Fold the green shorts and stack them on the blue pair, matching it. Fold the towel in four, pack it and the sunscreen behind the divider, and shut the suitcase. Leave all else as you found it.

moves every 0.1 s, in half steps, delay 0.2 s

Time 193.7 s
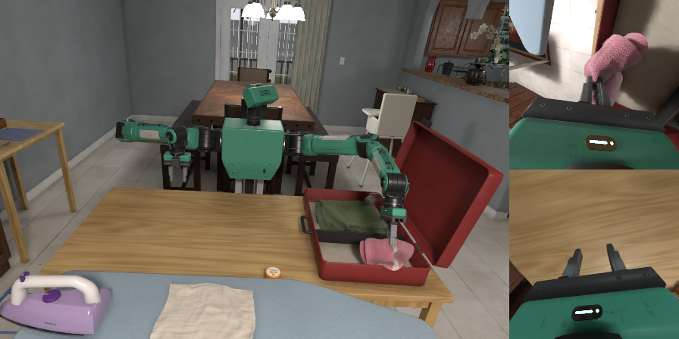C524 R421670581500600500600500501048e348632637 L630675488499590456502544590008e636623605

L500542544503500500500
L501536543506500500500
L501532540506500500500e520520520
L499522533504500501500e517520517
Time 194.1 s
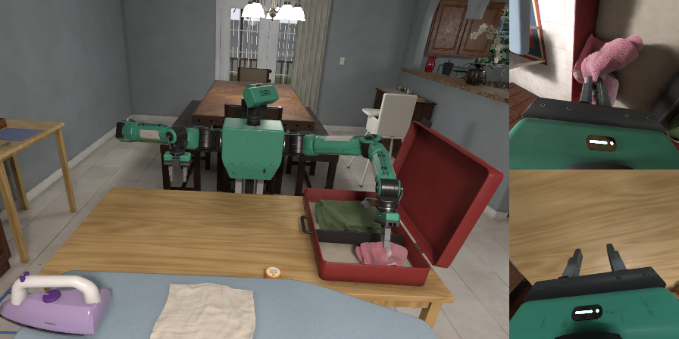C524 R421670581500600500600500501048e348632637 L630685496499590457503543590008e642626612

L499518526
L501508514
hold
hold
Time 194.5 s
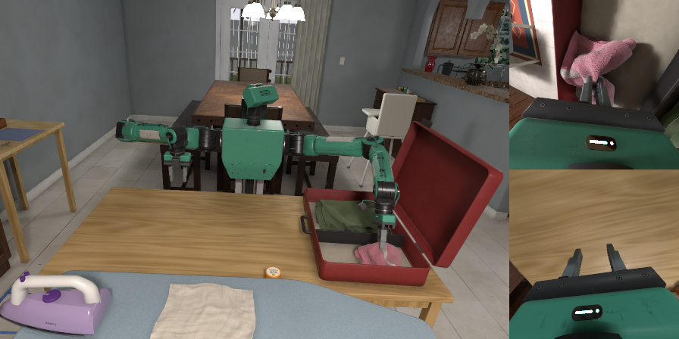C524 R421670581500600500600500501048e348633637 L630690502499591459503541591008e646629616

hold
hold
hold
L500496503
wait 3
L500502513503500500500
L499506526506500500500
L500510534508498499500
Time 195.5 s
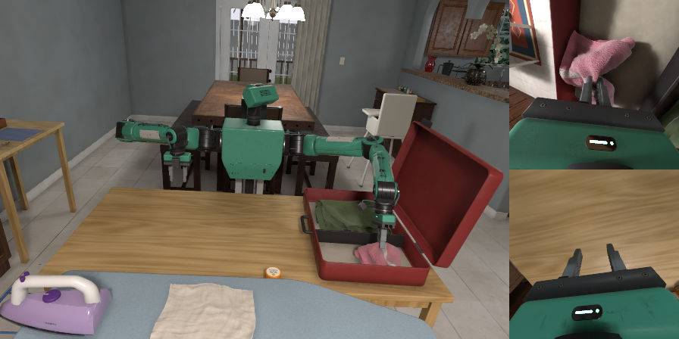C524 R421670581500600500600500501048e348632637 L630690502499591459503541591008e647629616

L501514540508498499500
L499518541510500501500
L499520541513500500500
L501520540513500500500
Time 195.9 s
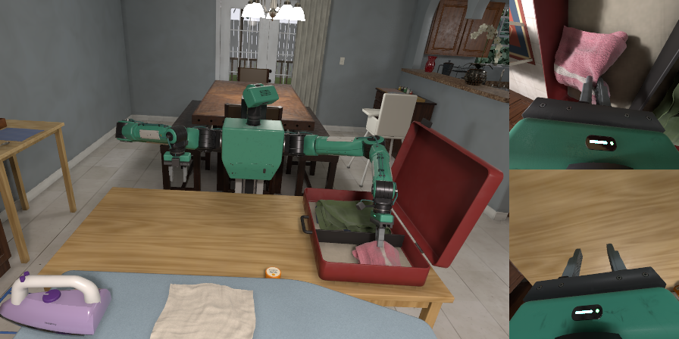C524 R421670581500600500600500501048e348632637 L630692509499593464502536593008e649630619

L500522537513500500500
L499526536514500499500
L498528530511500499500e503518497
L500528521510500501500
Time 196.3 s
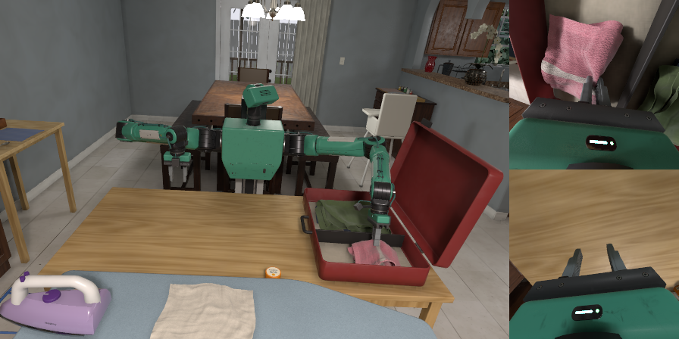C524 R421670581500600500600500501048e348633637 L630697517499596472503528596008e651631622

L501524514507500501500
L499512510
hold
L500498503501500498500
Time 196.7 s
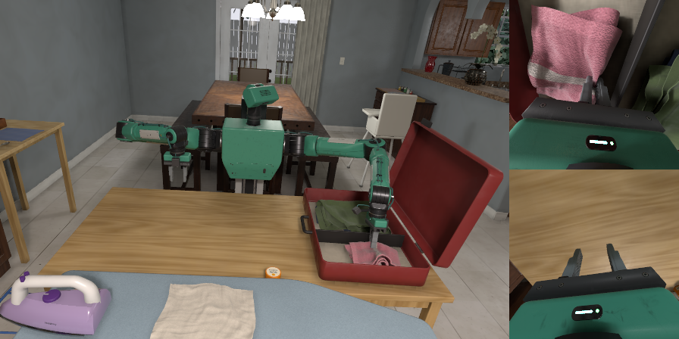C524 R422670581500600500600500501048e348632637 L630703521499598479503521598008e652634622

hold
hold
L499498502
hold
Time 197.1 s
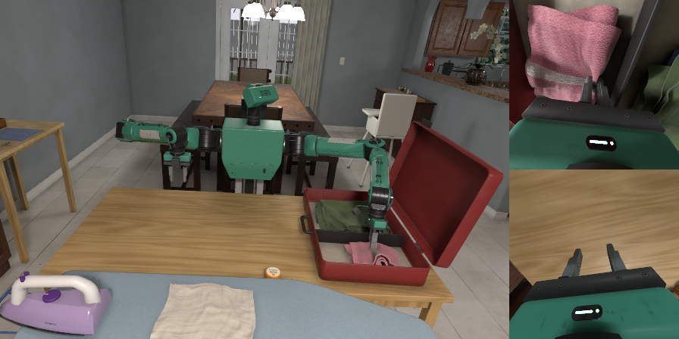C524 R421670581500600500600500501048e348632637 L630704521500598479503521598008e652634622

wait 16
L490500502503500500500
L483502501506500500500
L479504500507500498500
L479506500
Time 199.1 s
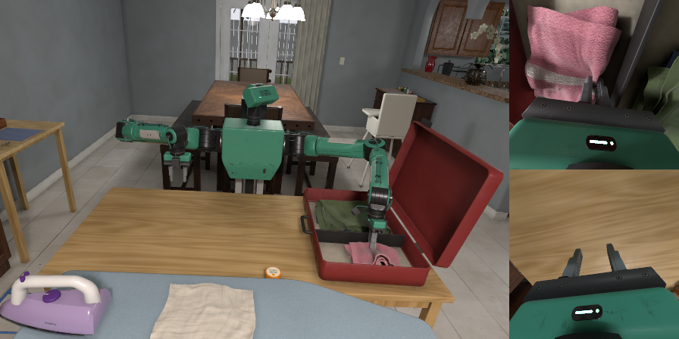C524 R422670581500600500600500501048e348632637 L629704521500598480503520598008e651634622

L483506501504500501500
L487504500504500501512
L493500499506500500500
L497498497506500500517
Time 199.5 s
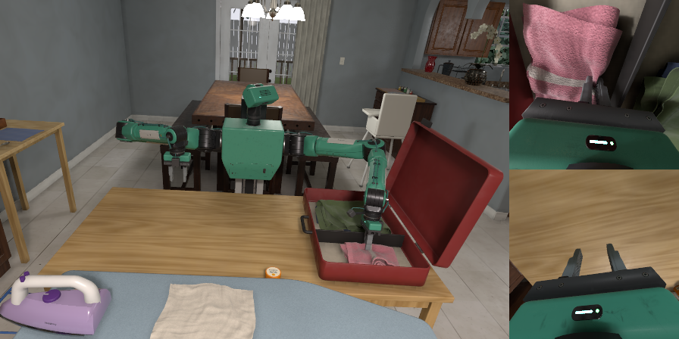C524 R421670581500600500600500501048e348632636 L625706521500599483503517599008e650634619

L500494497
L498492496
L500484497503500500500
L500476500
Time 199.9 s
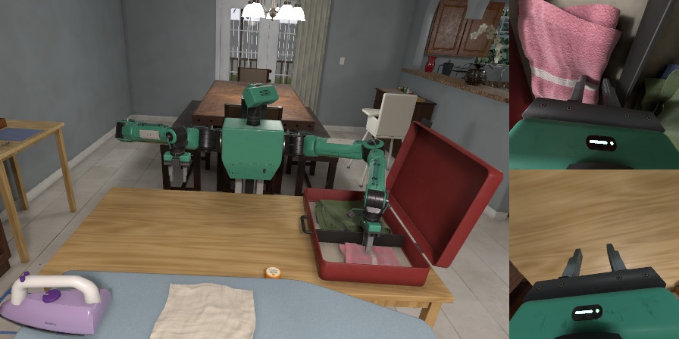C524 R421670581500600500600500501048e348632636 L624705520500599486503514599032e648634617

L500460503503500500500
L499446504503500500504e493478496
L499434502503502500500e490472494
L496426499503502500506e488472493
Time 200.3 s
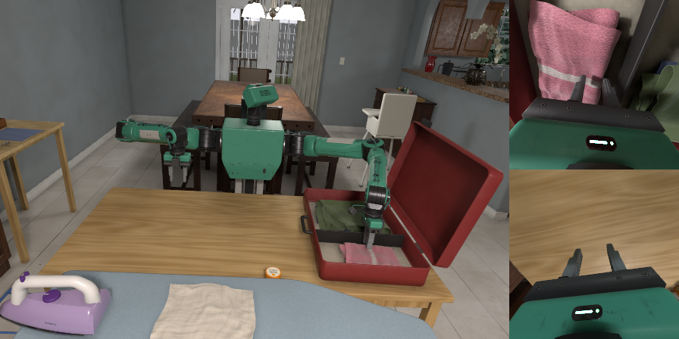C524 R421670581500600500600500501048e348632637 L624699520500599488503512599032e647632616

L494420495501506498500e486474491
L491422492501508498506e483474489
L488420490500508500500e480472486
L486422486500508500503e476472482
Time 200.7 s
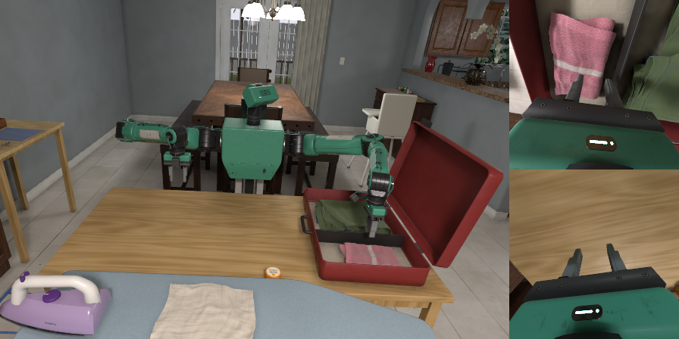C524 R421670581500600500600500501048e348632637 L623684519500599490507510599047e646626616

L484432484500508500500e474476478
L486444486500506500500e475480479
L491468492500504500500
L497488500
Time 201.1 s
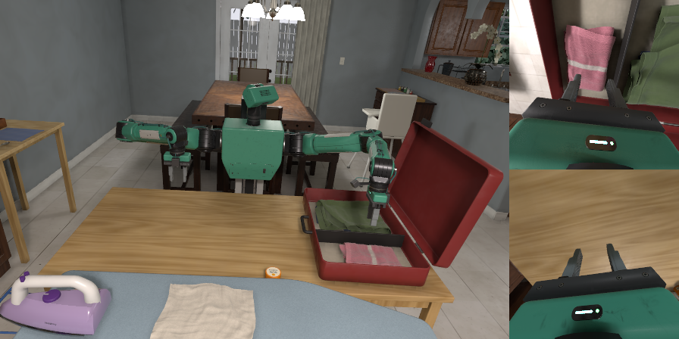C524 R421670581500600500600500501048e348633637 L620668516499600490512510599050e641620613

hold
hold
hold
hold
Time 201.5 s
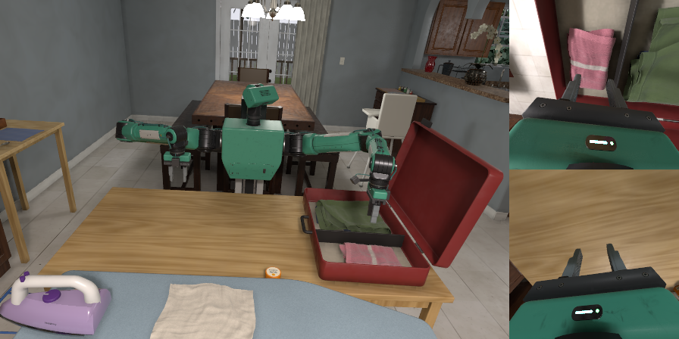C524 R421670581500600500600500501048e348633636 L620666515499600490513510599050e640619612

L485498496500506497503
L469496490498514496505
L452494483500520494500
L441494480500526494504
L432494475498530493500
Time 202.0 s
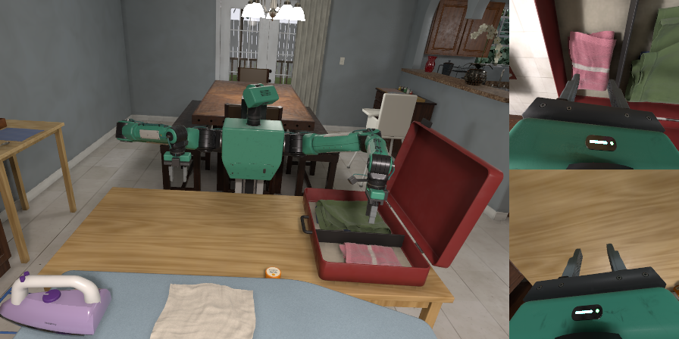C524 R421670581500600500600500501048e348633637 L617666514500599490518510598055e638618610

L427494472498534490504e452486460
L424494473498534490500e448486459
L424496473499534492504e448492459
L425498474499534492500e448496462
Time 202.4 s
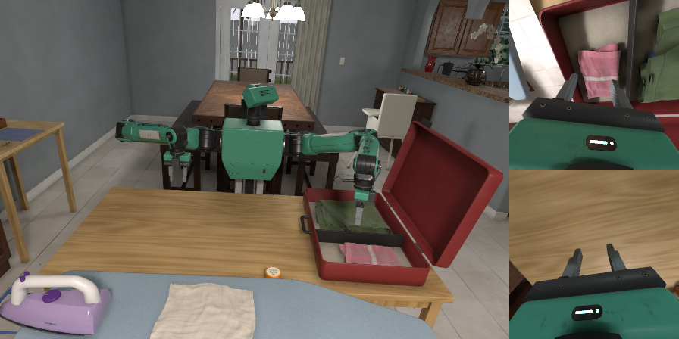C524 R421670581500600500600500501048e348633637 L603665508503599489539509591063e631616603

L425498474498534493504e447498461
L425498474496534492500e446500462
L427498475496534492503e446500465
L425502474495534493500e446502468
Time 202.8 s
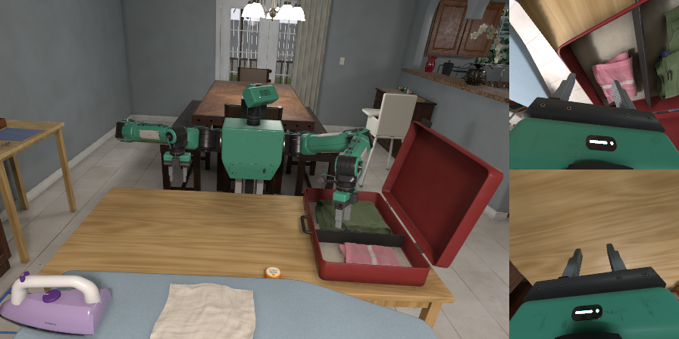C524 R421670581500600500600500501048e348632637 L586665502506599487562506578071e620615595

L427506475494534495500
L424510475492534494500
L426514477492534494505
L427520478492534494500
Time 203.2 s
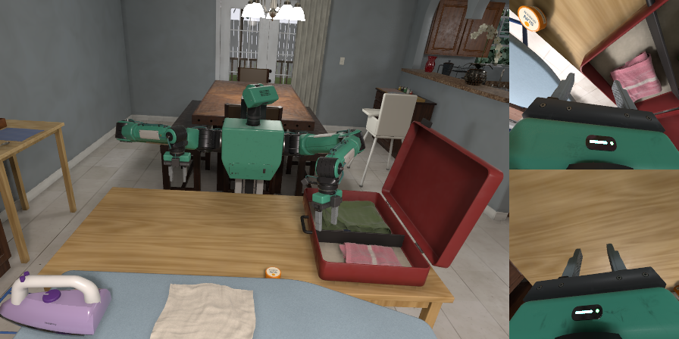C524 R421670581500600500600500501048e348633637 L570665495508598482580505560074e609615588

L427522478494534495503e449512473
L426524477494534495500e445512475
L426526477492534494500
L426530477492534494500
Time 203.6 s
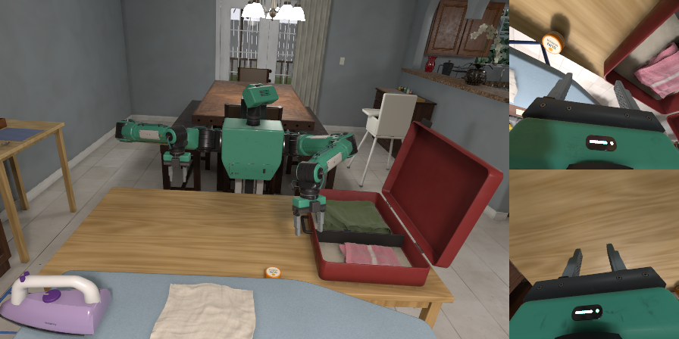C524 R421670581500600500600500501048e348632637 L554670490507597475593503538082e600617583

L425532474493530496500
L430540475494526498500
L436544477494522500503e446536478
L447538482494516500500e453528484
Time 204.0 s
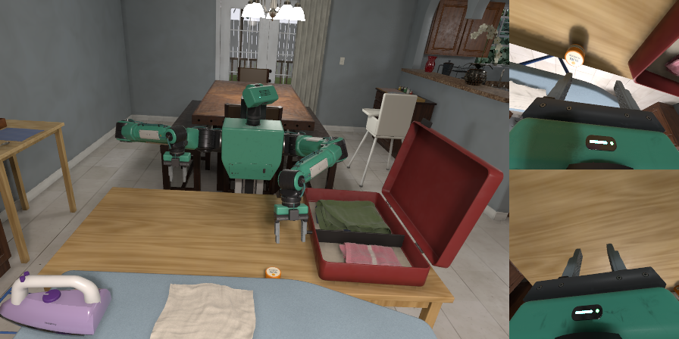C524 R421670581500600500600500501048e348632637 L538676484505595469599500514082e589622578

L463528488496512502500
L481516495497506500500
hold
hold
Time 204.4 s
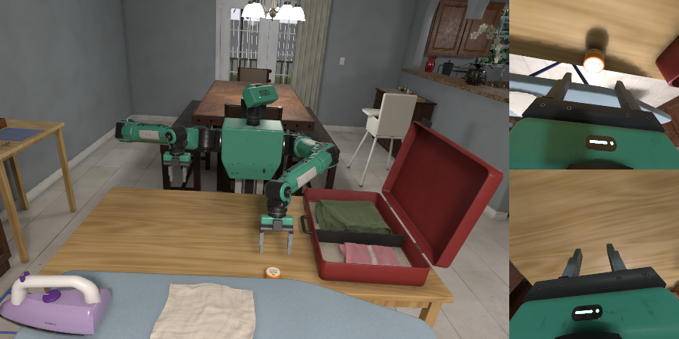C524 R421670581500600500600500501048e348632637 L525685479500594466600500501085e579628574

hold
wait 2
L506498502
hold
hold
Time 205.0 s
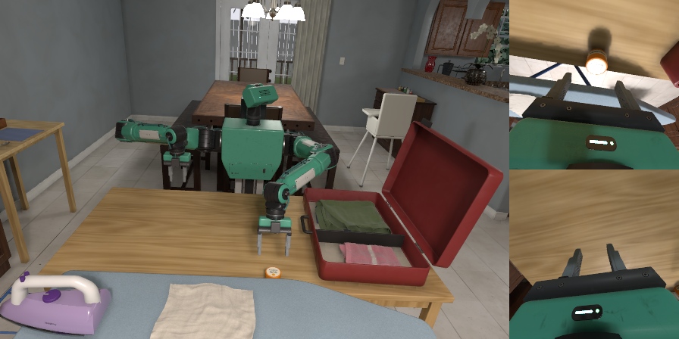C524 R421670581500600500600500501048e348632637 L525686479501594466600500501085e579628574

hold
L503514497500500500497
L504534493500500500496
L506548490
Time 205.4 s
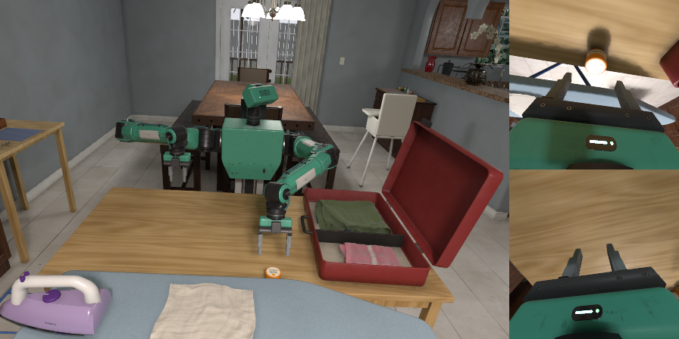C524 R421670581500600500600500501048e348632637 L526686479501594466600500501085e579628574

L507550488500500500496
L505552488
L503552490499502502495e482532493
L503548490
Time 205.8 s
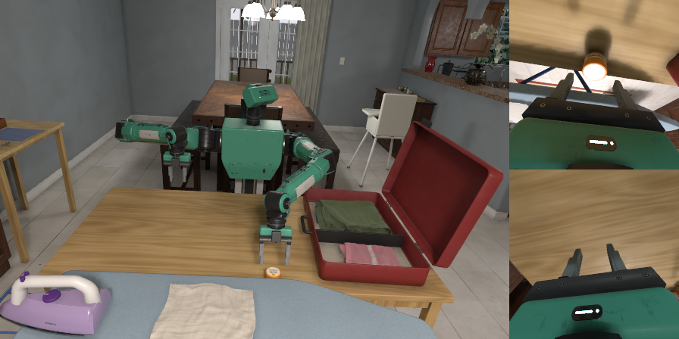C524 R421670581500600500600500501048e348632637 L527695476501594466600499501077e578634573

L504538493
L503522497
hold
hold
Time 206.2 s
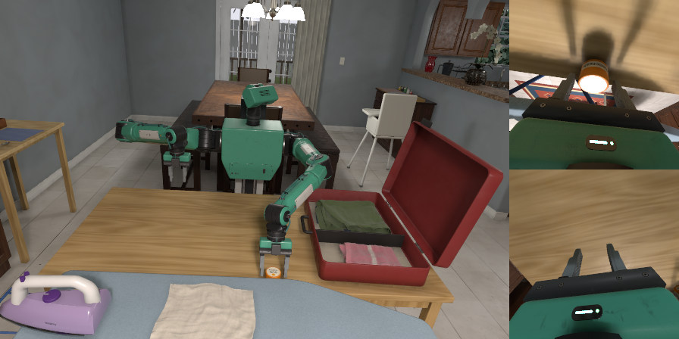C524 R421670581500600500600500501048e348633637 L527705474500594466600500500072e575640572

L502498504500500500495
hold
L502498501500500500495
hold
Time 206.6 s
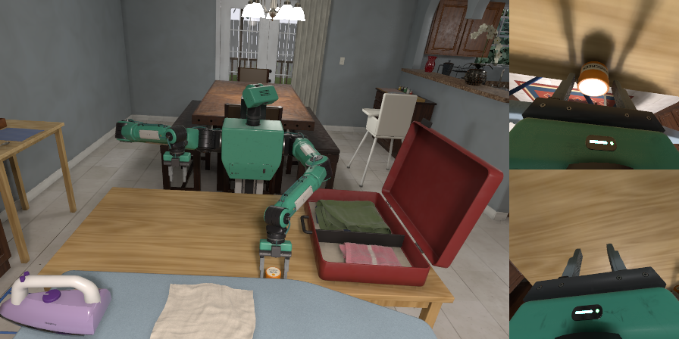C524 R421670581500600500600500501048e348633637 L527707473500594466600500500069e575641572

L500498503500500500495
L502498504
L502498504500500500495
hold
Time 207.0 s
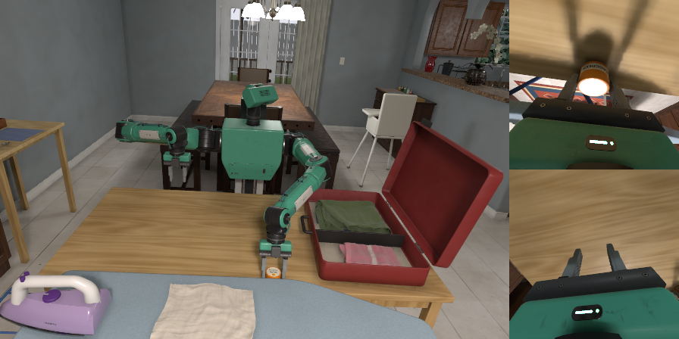C524 R421670581500600500600500501048e348633637 L527707473500594466600500500059e575641572

L502496501500500500495
hold
hold
L502498504
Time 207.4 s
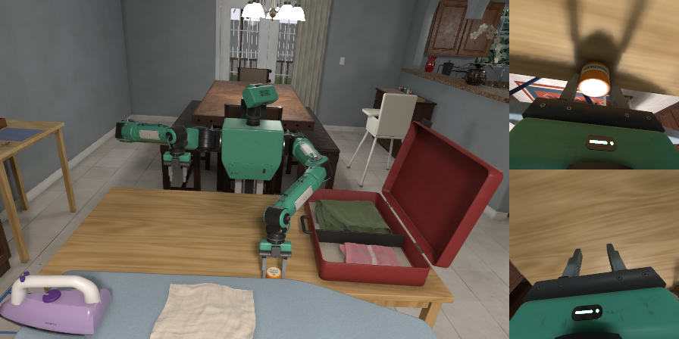C524 R421670581500600500600500501048e348633637 L527707473500594466600500500055e575641572

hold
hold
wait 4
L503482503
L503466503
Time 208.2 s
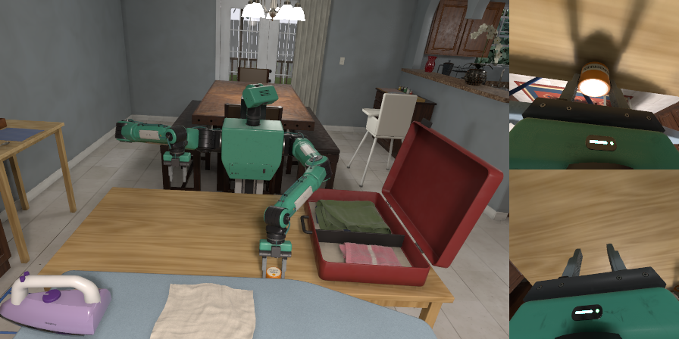C524 R421670581500600500600500501048e348633637 L527707473500594466600500500055e575641572

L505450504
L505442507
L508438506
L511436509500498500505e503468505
